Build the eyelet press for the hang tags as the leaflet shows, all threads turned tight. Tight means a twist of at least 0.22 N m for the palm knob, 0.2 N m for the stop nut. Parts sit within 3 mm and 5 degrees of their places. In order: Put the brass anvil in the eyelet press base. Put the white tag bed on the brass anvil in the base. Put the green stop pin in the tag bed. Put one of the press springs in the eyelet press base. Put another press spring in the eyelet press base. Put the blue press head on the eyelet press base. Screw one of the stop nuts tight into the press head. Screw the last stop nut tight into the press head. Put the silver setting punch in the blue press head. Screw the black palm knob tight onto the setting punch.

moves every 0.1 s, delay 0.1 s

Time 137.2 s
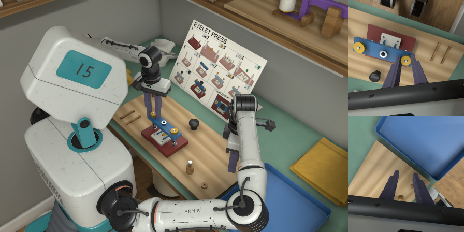C544 R547732429500600500467500406038e541681356 L479734493500600500413500550026e416681531

L500500499500553500500
L500500500500550500500e504509502
L500501500500531500500
L500501499500512500500
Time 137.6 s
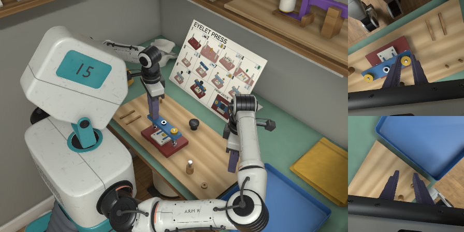C544 R547731429500600501467500406038e541681356 L479734493500600500467500594026e417685531

L500501500500504500500
hold
hold
L500501500500513500500
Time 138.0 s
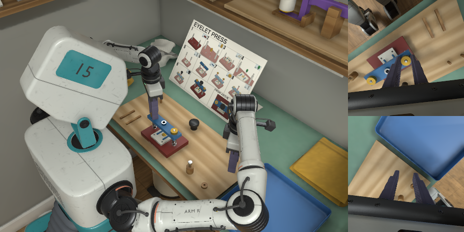C544 R547732429500600500467500406038e541681356 L479734493500600500471500596026e418685532

L500501500500522500500
L500500499500517500500
hold
L500500500500502500500
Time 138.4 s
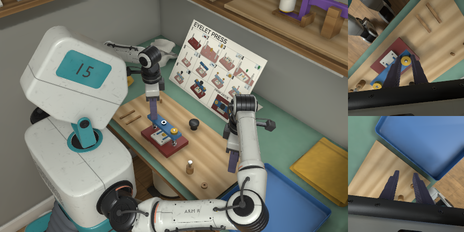C544 R547732429500600500467500406038e541681356 L479734493500600500492500600026e418687532

hold
hold
L500500500500512500500
L500500500500522500500e501501500
L500500500500516500500
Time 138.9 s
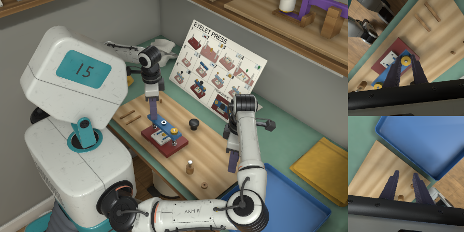C544 R547731429500600500467500406038e541681356 L479734493500600500499500600026e418687532

L500500500500506500500
hold
hold
R500500500500500500494 L500500500500501500512
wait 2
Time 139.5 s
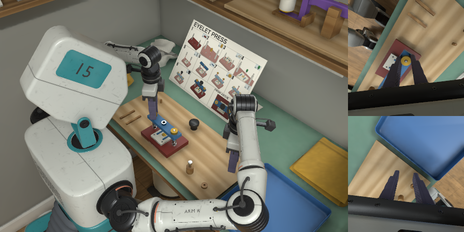C544 R547731429500600500467500406038e541681356 L479734493500600500513500599025e418687532

hold
hold
hold
R497499501 L500494500
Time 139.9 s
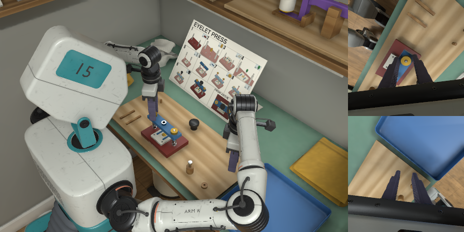C544 R547732429500600500467500406032e541681356 L479734493500600500513500599037e418687532

R490497504 L499481501e500488496
R480498508 L494474510500498500500e489478496
R468504512e498492509 L487475525500494500500e478483501
R461510515 L482485538500489500500e471495507
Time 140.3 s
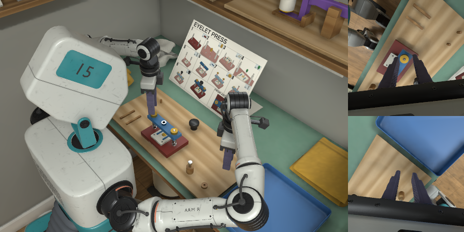C544 R541731432500600501467501406032e541680358 L478726496500600500511500599037e416682531

R458511516 L478498545500486500500
R458511516 L477507547500484500500
R458511516 L477509547500484500500
R464510514500500501500 L477509547501484501500e469509506
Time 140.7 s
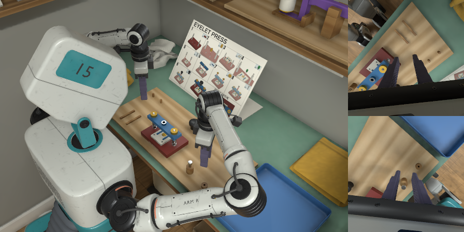C544 R523736439501600500467501406032e540677364 L468725515501600500490500599037e402684535

R473507510 L477509547501484501500
R484504506 L478508546501484500500
R493502503 L477509547501484500500
L480507541500486500500
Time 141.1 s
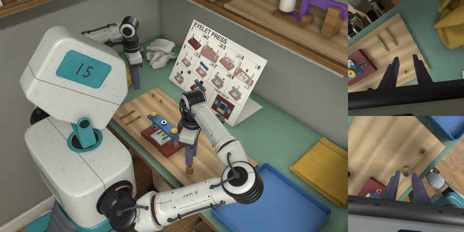C544 R513739442500600500467500406032e539675372 L458729535500600500466500594037e389689537

L485506531500489500500
L491503519501494500500
L496501509
hold
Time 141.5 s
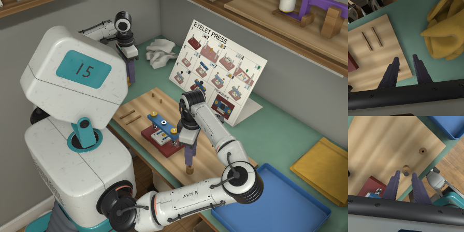C544 R513739442500600500467500406032e539675372 L452731547501600500453500589037e383692538

hold
hold
L500500499500499500500
R500503500
R500509500 L500500500
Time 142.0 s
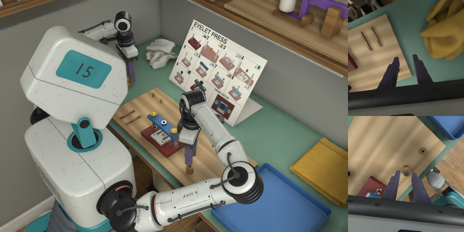C544 R513739442500600500467500406032e539675372 L452731547500600500453500588037e383692538

R500513500
R500513500e501501500
R500509499
R500504500
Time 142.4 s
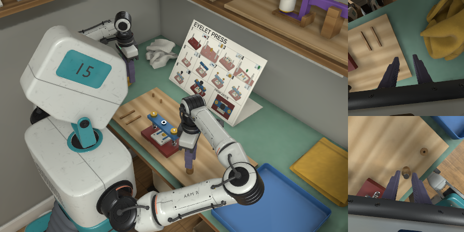C544 R513744442500600500467500406032e540676372 L452731547501600500453500588037e383692538

hold
hold
hold
R500500500500500500468
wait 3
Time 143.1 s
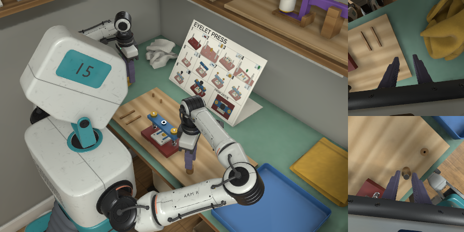C544 R513744442500600500467500406031e540676372 L452731547500600500453500588037e383692538

hold
hold
R500493500
R500482500
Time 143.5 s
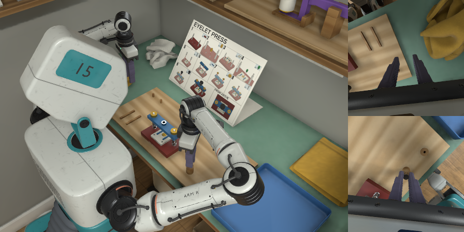C544 R513744442500600500467500406014e540676372 L452731547500600500453500588037e383692538

R500470501
R499461503
R494458510
R487459520e485477523
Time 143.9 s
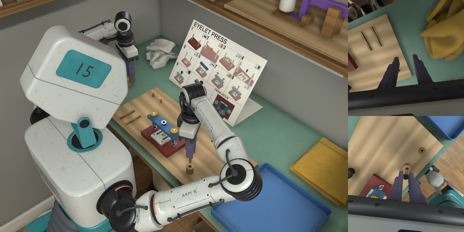C544 R512730443500600501467500406014e538672372 L452731547500600500453500588037e383692538

R481466531e481477534
R476478540e480483543
R474489545e479489547
R473494547e477492547
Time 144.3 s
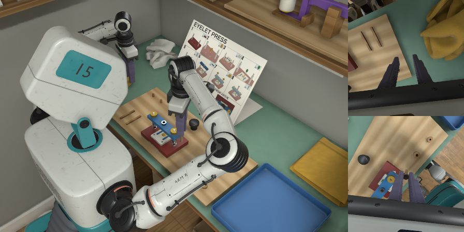C544 R503718458500600499467499406014e531664386 L452731547500600500453500588037e383692538

R473496546e475495545
R474496544
R479499536501500500500
R487505523
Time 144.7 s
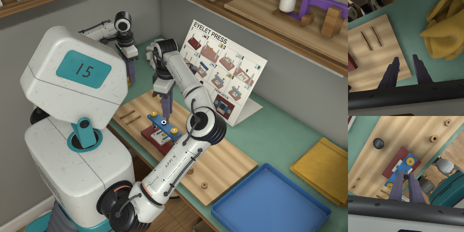C544 R492715477500600499467499406014e519661406 L452731547500600500453500588037e383692538

R494507511
R499505504
R500503501
R501502500
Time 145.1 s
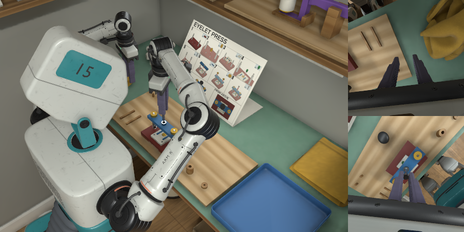C544 R489718481500600500467500406014e516663412 L452731547500600500453500588037e383692538

hold
hold
hold
R500504500
R500507500
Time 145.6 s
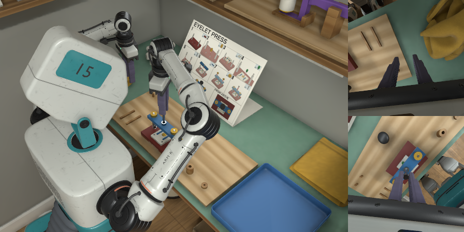C544 R489718481500600500467500406014e516663412 L452731547501600500453500588037e383692538

R500507500
R500506500
hold
hold
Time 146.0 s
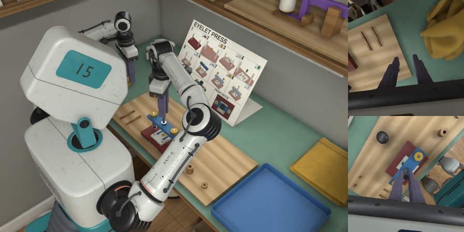C544 R489721481500600500467500406014e517664412 L452731547501600500453500588037e383692538

hold
R500506500
R500513500
R500517500
